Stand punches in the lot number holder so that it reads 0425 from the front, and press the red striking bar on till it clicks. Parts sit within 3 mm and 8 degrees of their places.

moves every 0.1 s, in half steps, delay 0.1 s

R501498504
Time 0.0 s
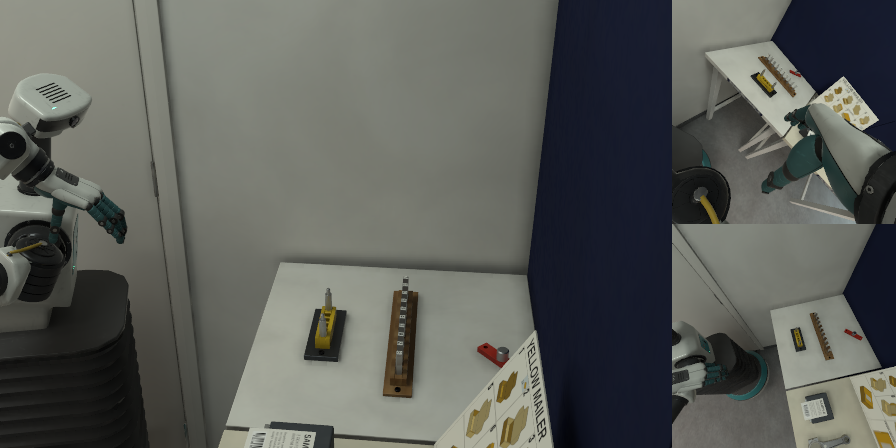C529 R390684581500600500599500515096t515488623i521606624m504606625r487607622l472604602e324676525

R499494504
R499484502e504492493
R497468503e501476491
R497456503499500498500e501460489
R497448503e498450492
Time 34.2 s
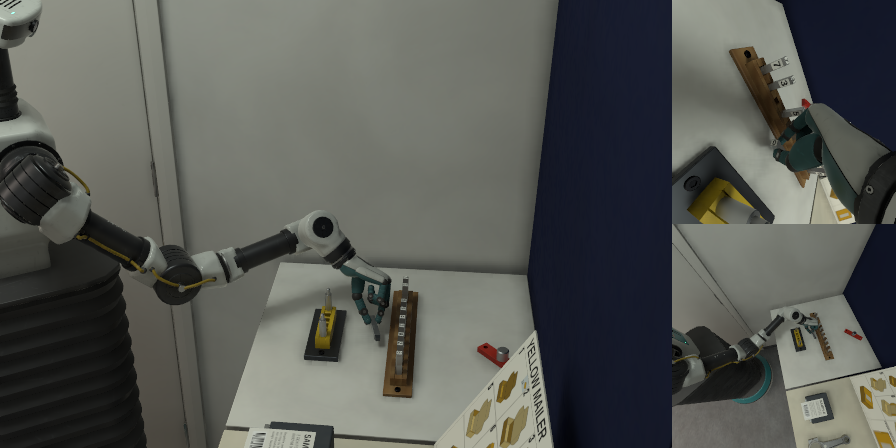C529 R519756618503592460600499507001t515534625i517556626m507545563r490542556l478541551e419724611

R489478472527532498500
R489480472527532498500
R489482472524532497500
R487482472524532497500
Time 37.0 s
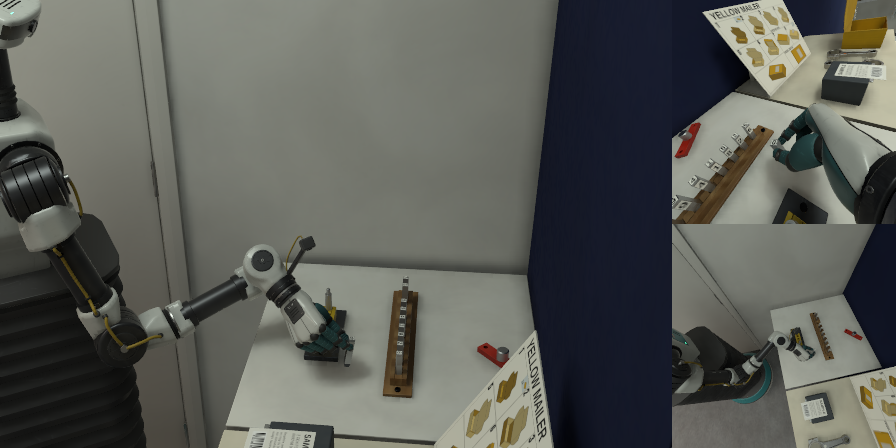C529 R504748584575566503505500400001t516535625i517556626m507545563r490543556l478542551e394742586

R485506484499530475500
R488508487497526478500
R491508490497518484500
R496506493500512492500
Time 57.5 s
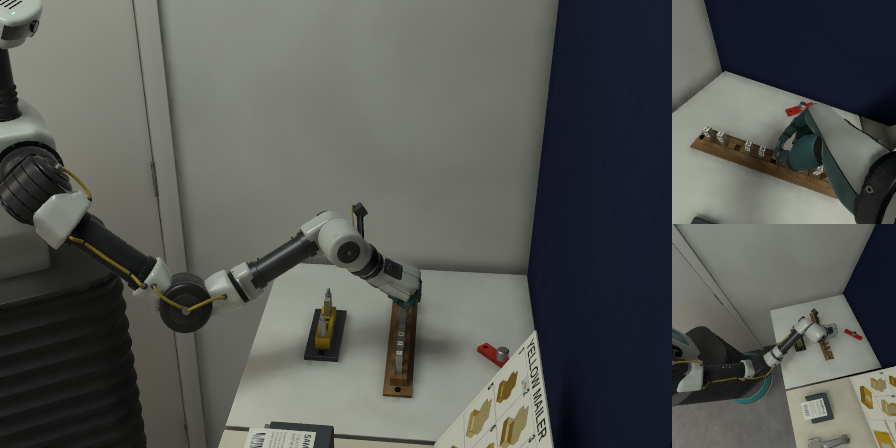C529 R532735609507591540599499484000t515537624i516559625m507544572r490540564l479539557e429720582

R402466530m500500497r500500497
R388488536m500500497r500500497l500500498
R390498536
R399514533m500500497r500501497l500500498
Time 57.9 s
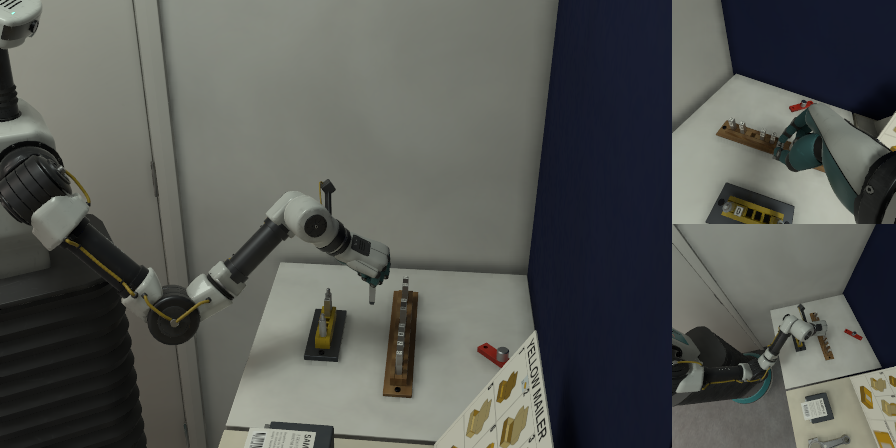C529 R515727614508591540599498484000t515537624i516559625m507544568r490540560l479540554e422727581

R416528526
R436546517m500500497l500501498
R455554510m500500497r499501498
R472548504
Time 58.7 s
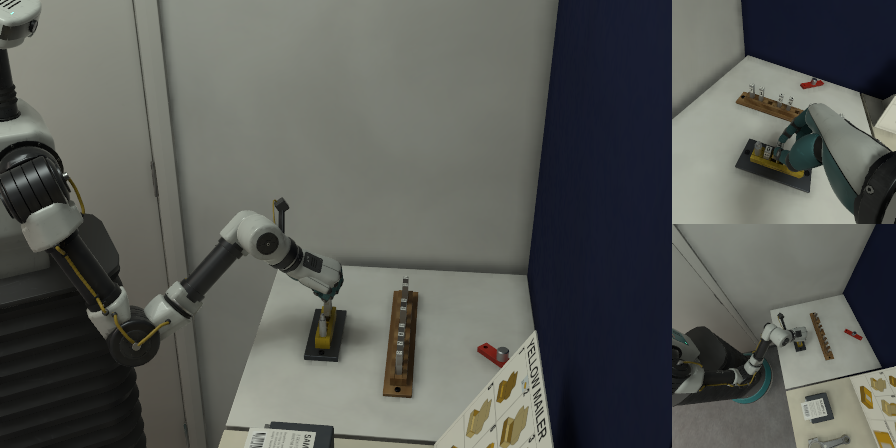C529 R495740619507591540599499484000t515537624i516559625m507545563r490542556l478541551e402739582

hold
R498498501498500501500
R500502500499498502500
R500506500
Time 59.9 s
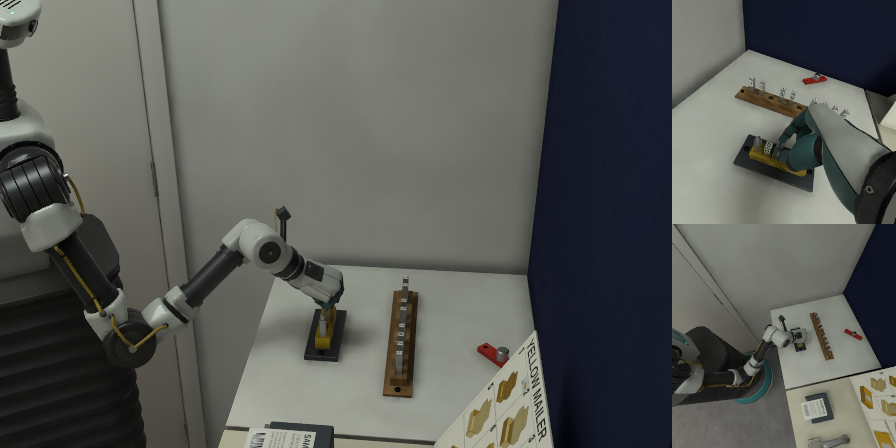C529 R495745619506592540599500485001t515537624i516559625m507545562r490543556l478542551e401740581

R496508501
R496508501
R498508501
R498508501
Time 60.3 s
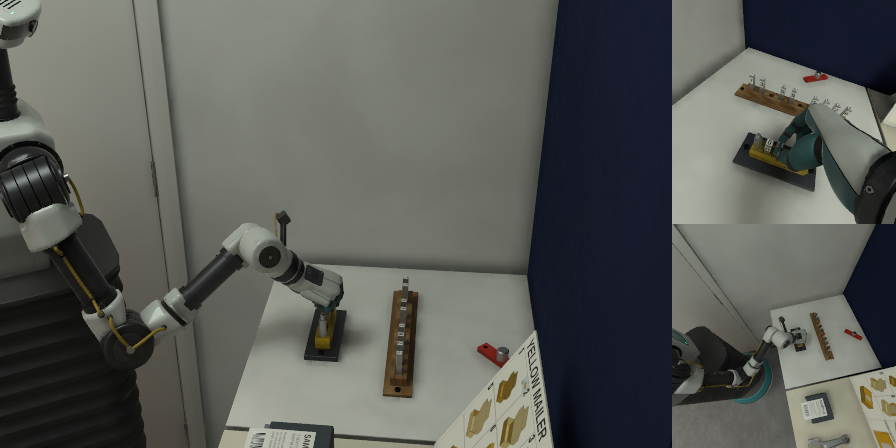C529 R495748619506592540599500485001t515537624i516559625m507545562r490543556l478542551e399740581

R498510501
R498496501
R499490502
hold
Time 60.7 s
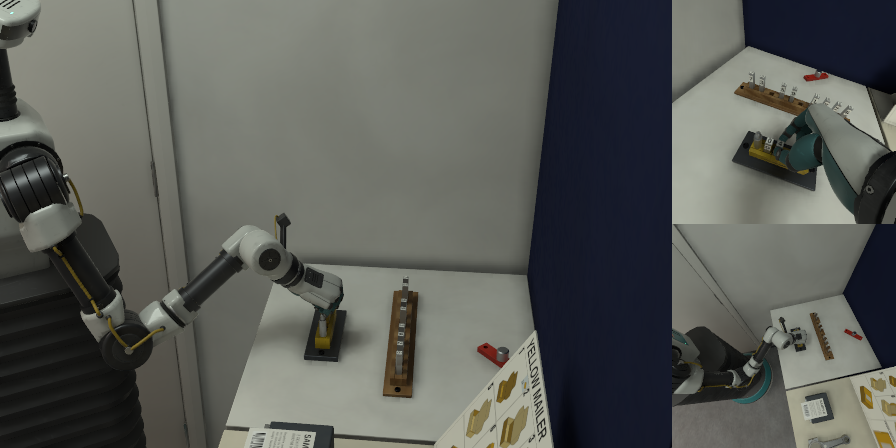C529 R495748619506592540599500485001t516537624i516559625m507545562r490543556l478542551e399741581

hold
hold
hold
hold
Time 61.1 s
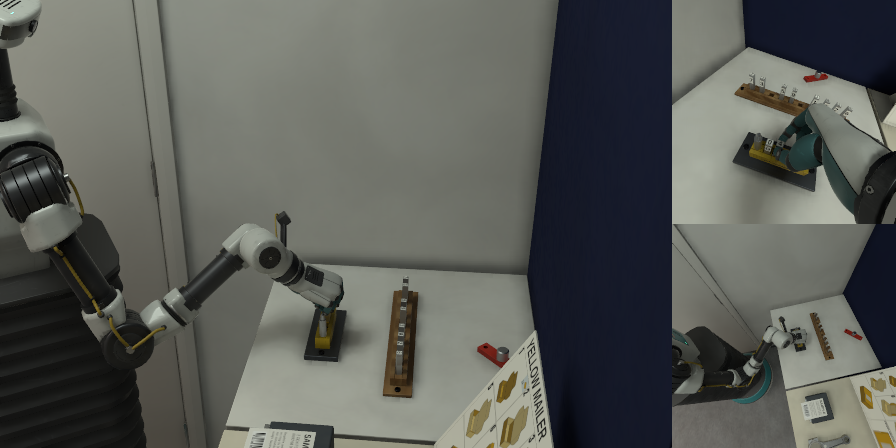C529 R495748619506592540599500485001t516537624i516559625m507545562r490543556l478542551e399740581

R497500503499502498500
R497502503
R497504503
R499502502
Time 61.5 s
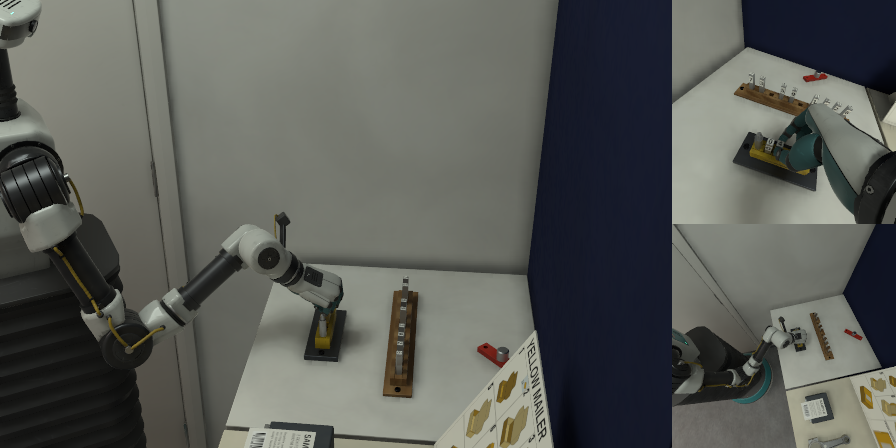C529 R495748619507592540599500484001t516537624i516559625m507545562r490543556l478542551e399741582

hold
hold
R498498501t500504499i500497499
R498496501t500499500i500499500
R498494501t500498500i500502500
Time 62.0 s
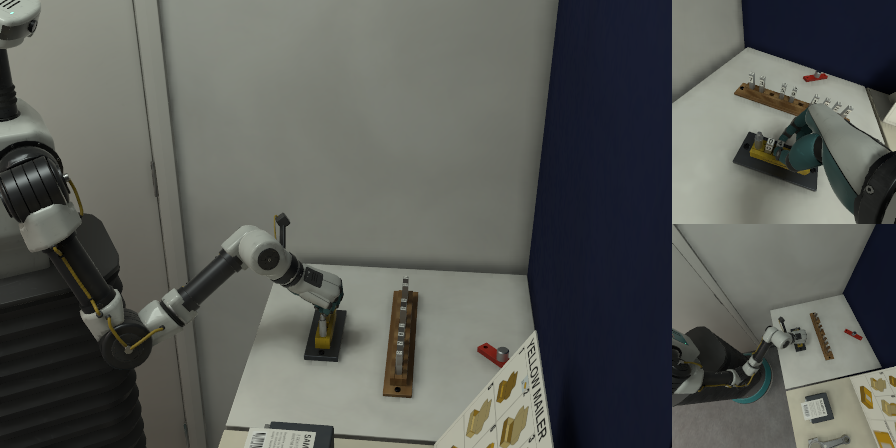C529 R495749619507592540599500484001t516537624i516560625m507545562r490543556l478542551e398741582

R499490502t500496500i500504500
R499478502t500491500i500508500m500500502r500499502l500499501
R500462500m500497504r500497503l501497503
R508452491m499498508r500498506l501498505
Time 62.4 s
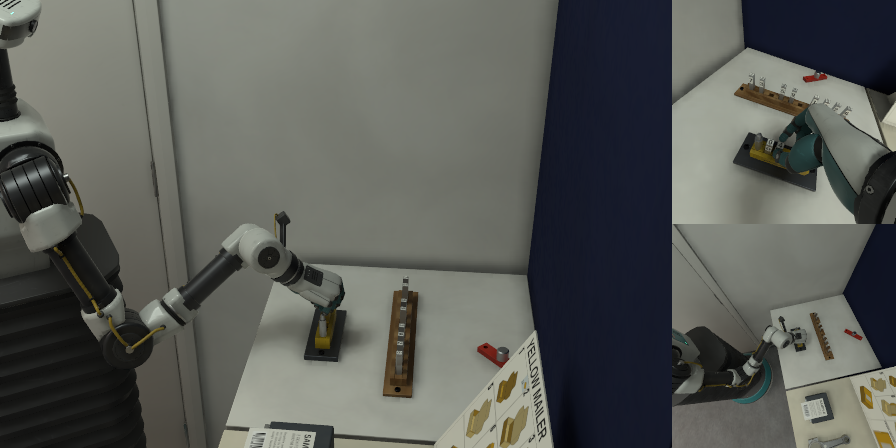C529 R495746619507592540599500484011t515530624i516566625m507545564r490542557l478541552e400740582

R521450481t500497500m499498508r500499504
R541464462m500500506l500500502
R558482445m500501503r500500502l500500502
R571492432m500501502r500500502
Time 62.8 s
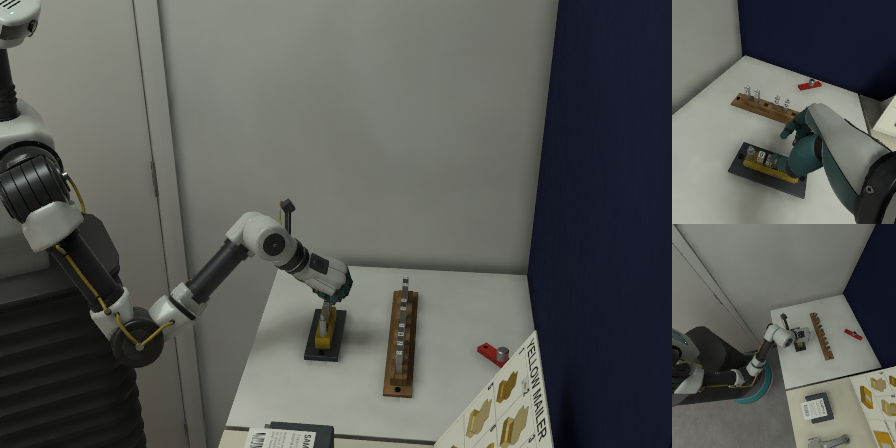C529 R499739615507592540599500484015t515526624i516569625m506542572r490540562l479539556e406737578

R576494429502500499500r500500502
R577496430m500500501r500500502l501500502
R576496429r500500502
R573496432r500500502
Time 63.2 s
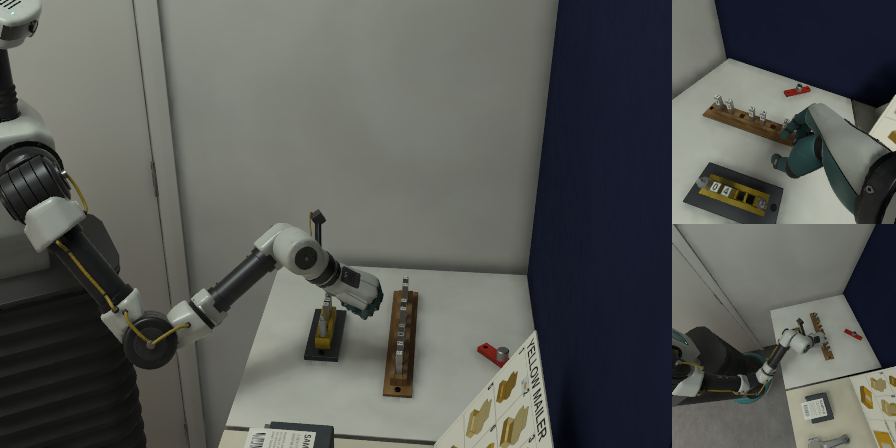C529 R515739601506591540599500485015t515525624i516568625m506543574r490540564l479539558e416728565

R568500435l500500501
R554514450
R536530466
R516534485
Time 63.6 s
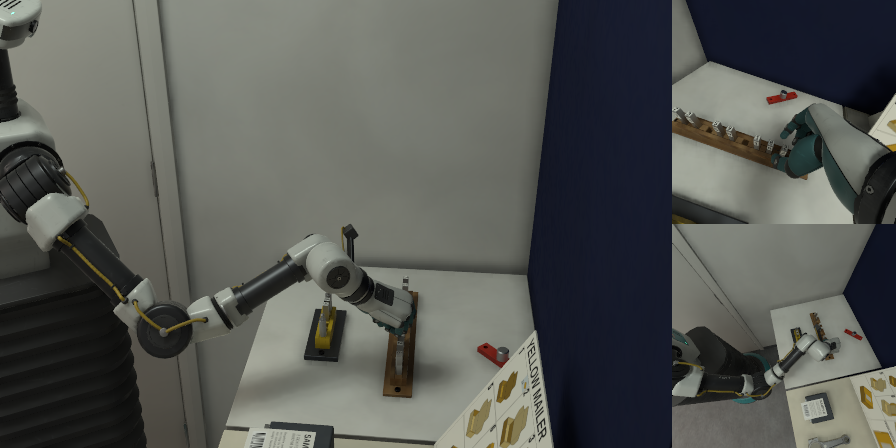C529 R530741588506591541599500485015t515525624i516568625m506543574r490540566l479539560e425719562

R505528494500500500500
R498514501
hold
hold
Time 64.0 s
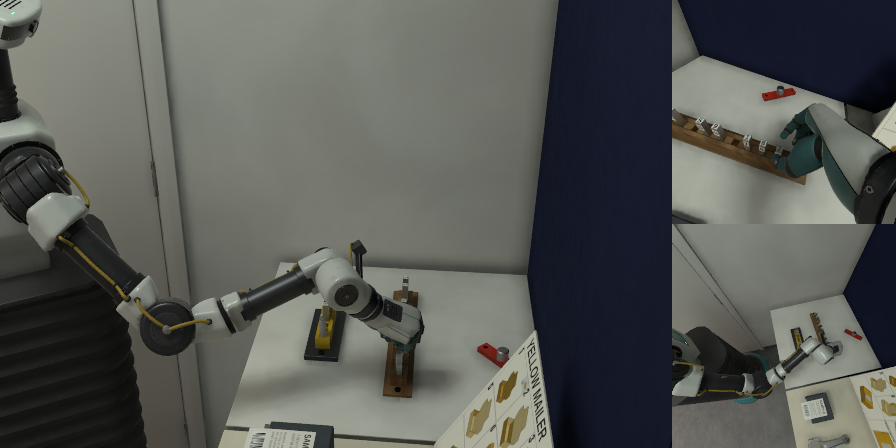C529 R531746586506591541599501485015t515525624i516568625m506543574r490540566l479539560e425720563

hold
R496504501499500498500t500504500i500497500
R496510499
R496514499498500499500t500504500
R496512501t500503500i500497500
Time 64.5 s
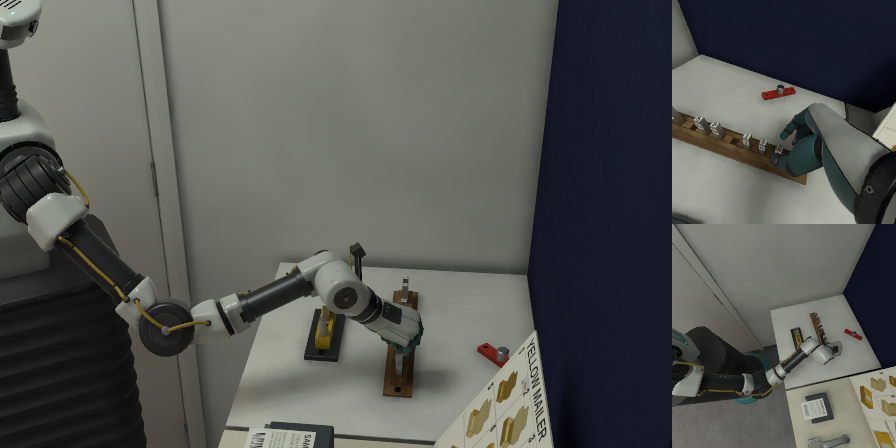C529 R531748586506591540599500485012t515528624i516567625m506543574r490540566l479539560e425720563

Rt500503500i500497500
Rt500503500i500497500
R498496501t500503500i500496500
Rt500503500
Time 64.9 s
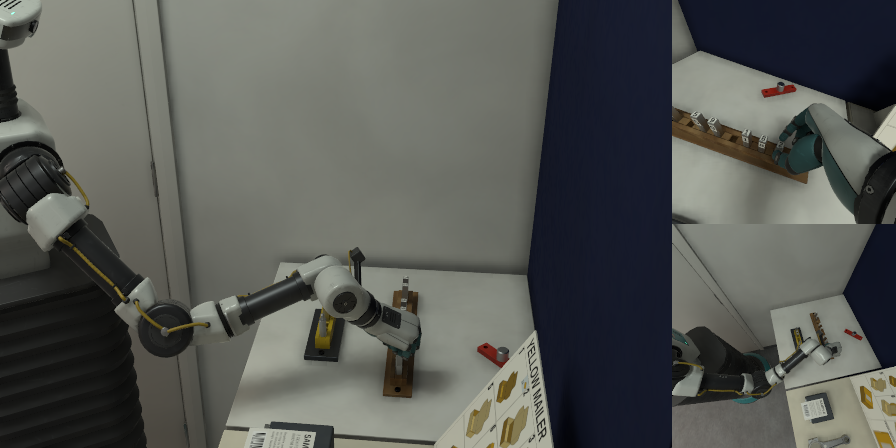C529 R531750586506592540599500485006t516532624i516563625m506543574r490540566l479539560e424721563

Rt500503500i500496500
R498494501t499503500i500496500
R496484501t499503500i500496500
R496468501t500501499i500498499
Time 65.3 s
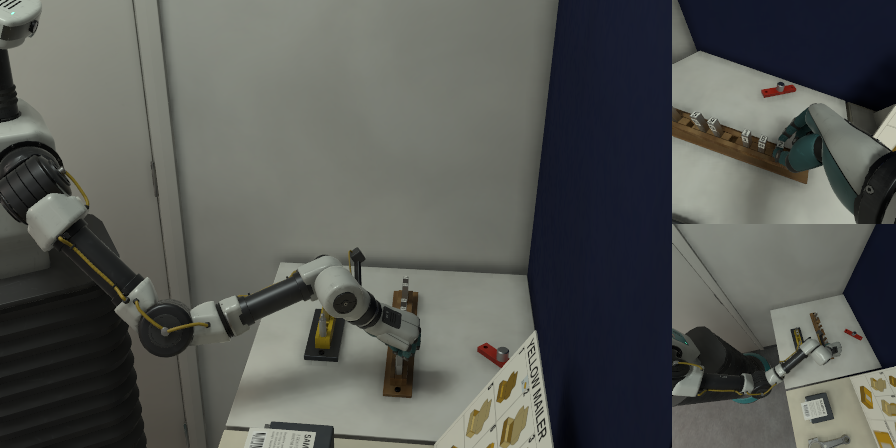C529 R531750586506592540599500485002t515535624i516559626m506543574r490540566l479539560e424721563

R496442501t501506498i501494498m500500498r500500498l500500498
R495420504t501508497i501493497m500500497r500500497l501500497
R485408513t501508498m500500497
R470412526i501493498m500500497r500500497l501501497
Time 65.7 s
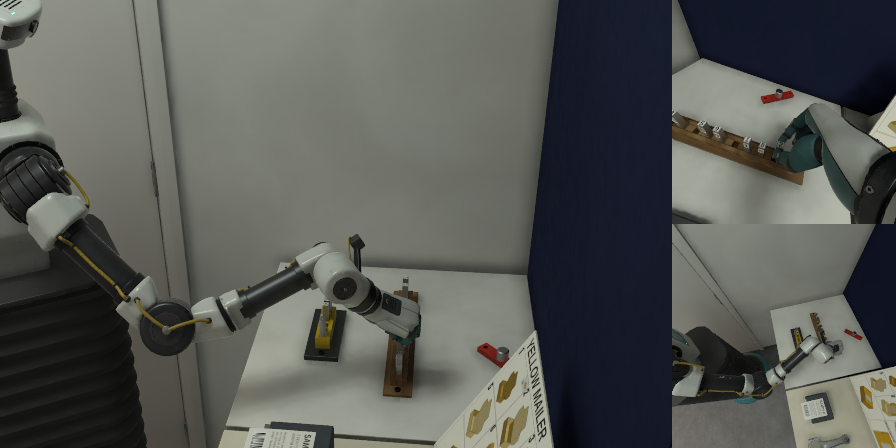C529 R531740586507592540599499485001t515535624i516558625m506543572r490540564l479539558e426719562

R447432545m500500497r500500497
R430458559m500500497l500500498
R419482571m500500497r500500497l500500498
R416494574
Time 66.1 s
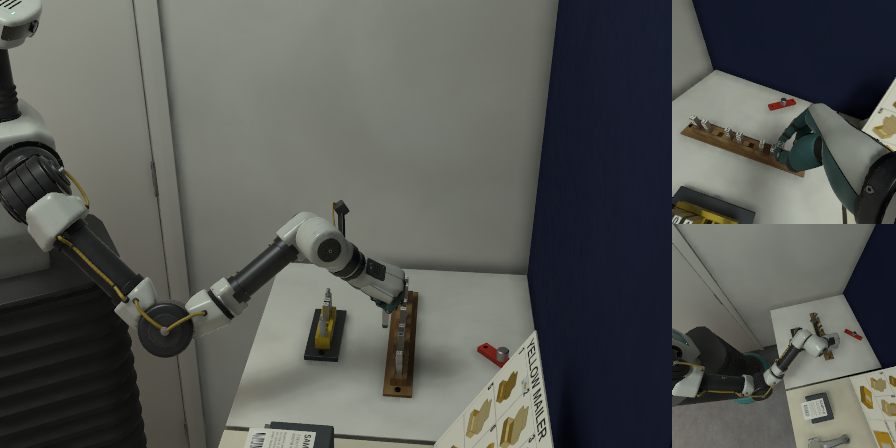C529 R520727595507592539599499484000t515535624i516558625m507544568r490540561l479540555e422722562

R415500576m500500497r500501497l500501498
R417504571
R424516561m500500497l500501498
R437530546m500501498r500501499
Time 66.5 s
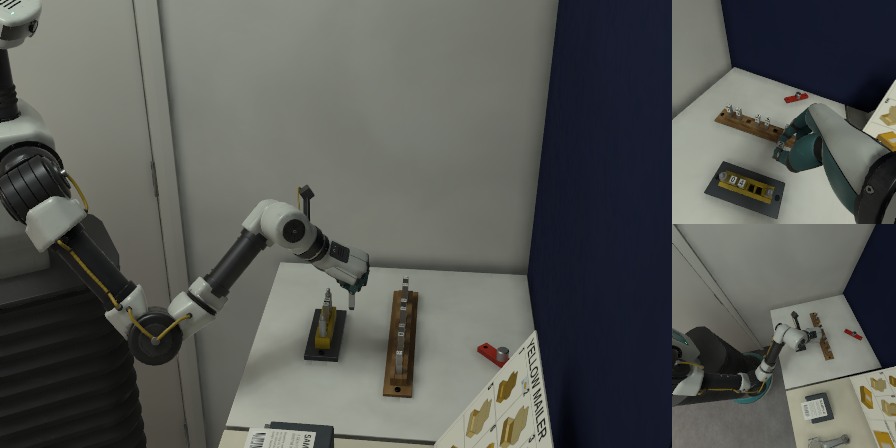C529 R506727608507592539599499484001t515535624i516558625m507544565r490541558l479540553e416730569

R452544529
R465552515
R476546505t502508498m500500499r499501499l500501500
R484532503
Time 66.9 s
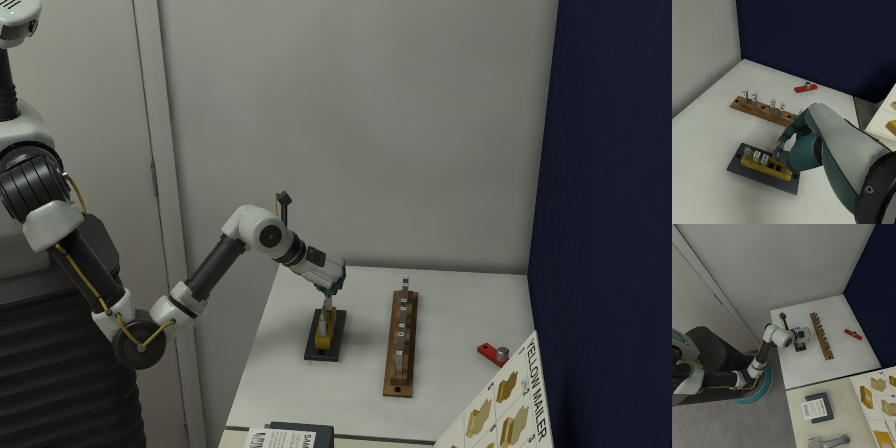C529 R495737614507592539599499485001t515535624i516558625m507545563r490542557l478541551e404738576

R490514503
hold
hold
R498496501
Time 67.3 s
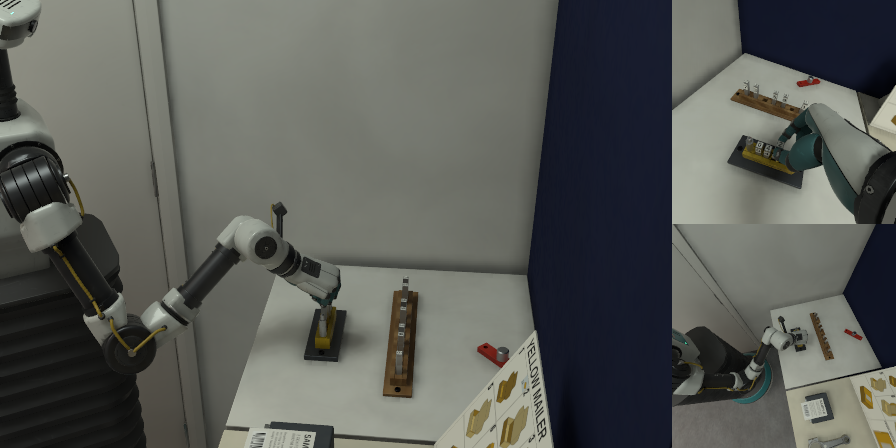C529 R494740615507592540599500485001t516536624i516558625m507545563r490542556l478542551e402739576

hold
R500500500
R500504500502500499500
R502506499
R500508500
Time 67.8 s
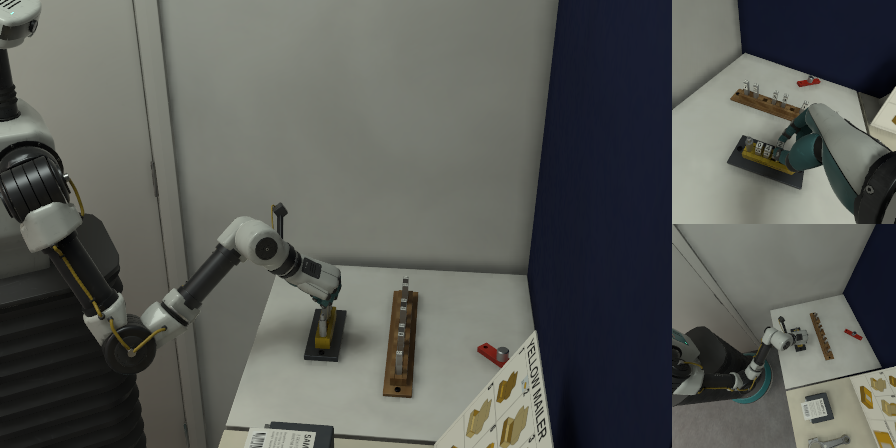C529 R494741614507591540599500485001t516536624i516558625m507545563r490542556l478542551e402739575

R498508501
R497508503
R499506502
R498508501
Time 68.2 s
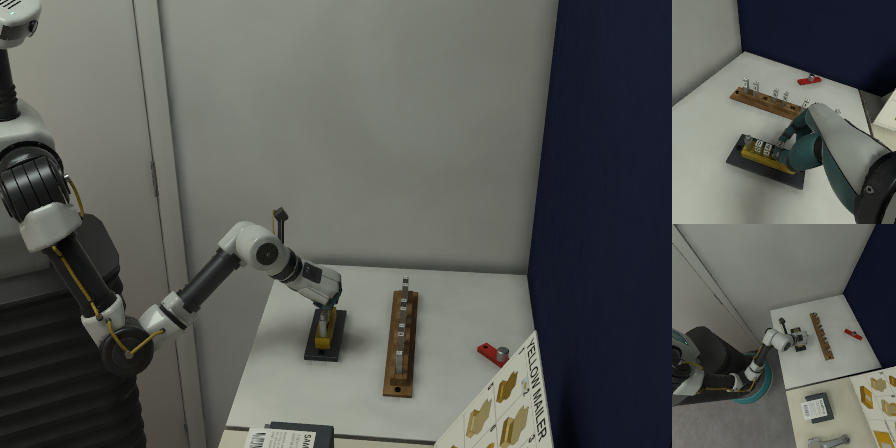C529 R494743614507591540599500485001t516536624i516558625m507545563r490542556l478542551e401739575

R498508501
R498508501
R498508501
R498510501
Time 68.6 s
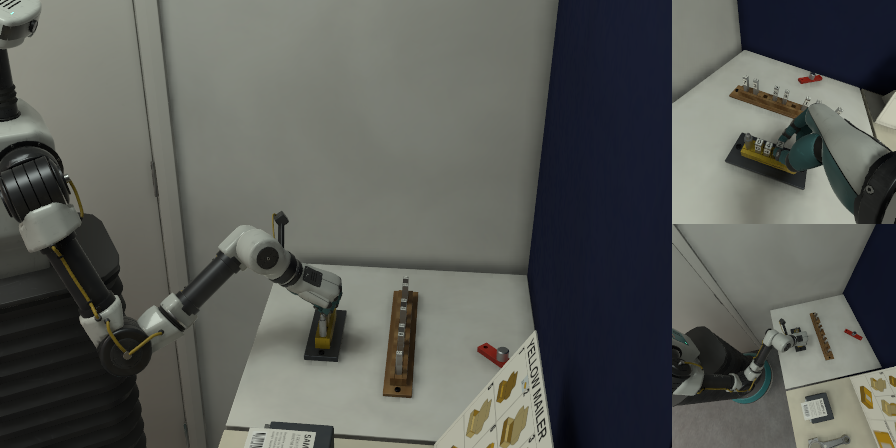C529 R495746614507591540599500485001t516536624i516558625m507545563r490542556l478542551e399740574

R498508501
R499508502
R497508503
R497508503
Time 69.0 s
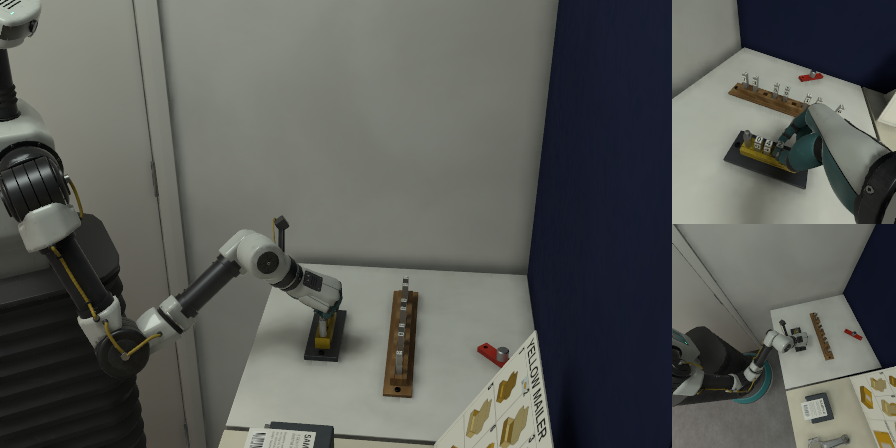C529 R495748614507591540599500485001t516536624i516558625m507545563r490542556l478542551e399740574

R498506501
hold
R498496501t499507498r500501499
hold
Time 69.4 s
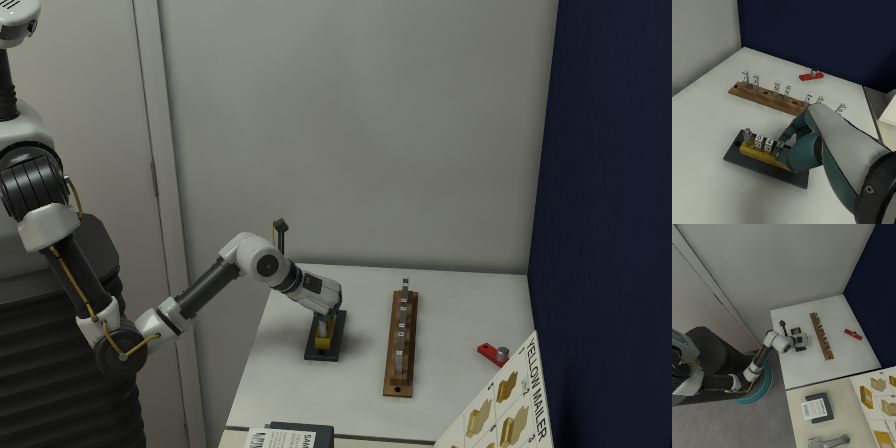C529 R495749614507591540599499485001t516536624i516558625m507545563r490542556l478542551e398740574

hold
hold
hold
hold
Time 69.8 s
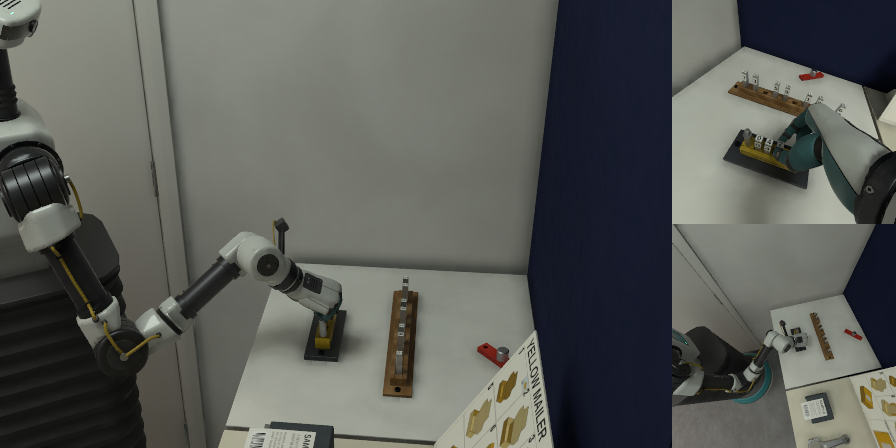C529 R495749614507591540599500485001t515536624i516558625m507545563r490543556l478542551e398740574

R499496502t500504499i500496499
R499494502t500501500i500499500
R498492501t500498500i500502500
R498488501t500496500i500503500
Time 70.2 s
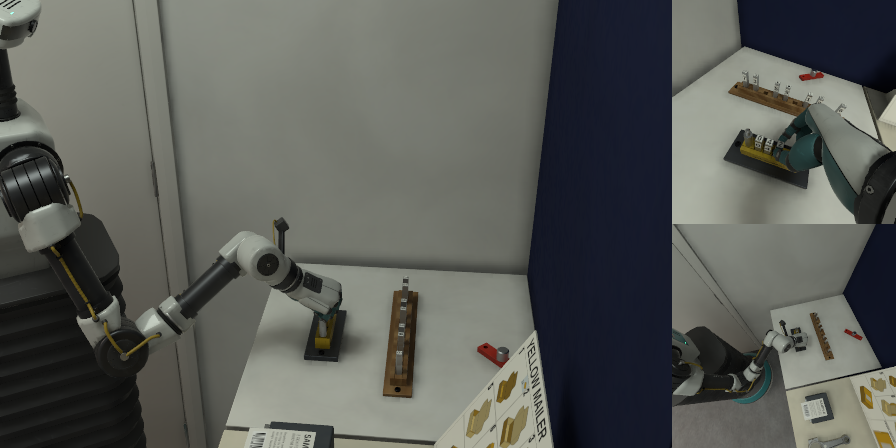C529 R495748614507591540599500485003t515534624i516560626m507545563r490543556l478542551e398740574

R498476501t500492500i499508500m500500502r500499501l500499501
R501460502t500492500i499508500r500499502l500500503
R514450506502500499500m500499507r500498506l500499504
R534452508504500501500m500499504r500499504l501497504
